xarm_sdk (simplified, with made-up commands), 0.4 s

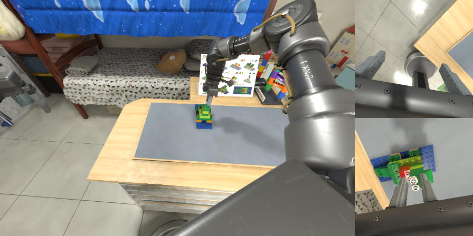R 583 -454 164, 0 -1 -100, -88 47 0, 26. L 592 259 361, 0 0 -100, 0 -100 0, 110. Base. Head -26 46. Camera 123 -35 648, 63 -30 -72, -44 -90 0
right.set_servo_cartesian([583.4, -454.0, 164.0, -179.7, -0.2, -118.1])
right.set_gripper_position(199)
left.set_servo_cartesian([591.7, 258.9, 360.6, 180.0, 0.0, 0.0])
left.set_gripper_position(850)
base.move(0.0, 0.0, 0.0)
head.move(-25.8, 45.9)

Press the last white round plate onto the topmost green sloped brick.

right.set_servo_cartesian([544.4, -465.6, 199.0, -180.2, -0.2, -118.1])
right.set_gripper_position(508)
left.set_servo_cartesian([591.6, 258.7, 360.5, 180.0, 0.0, 0.0])
base.move(-0.1, 0.0, 0.0)
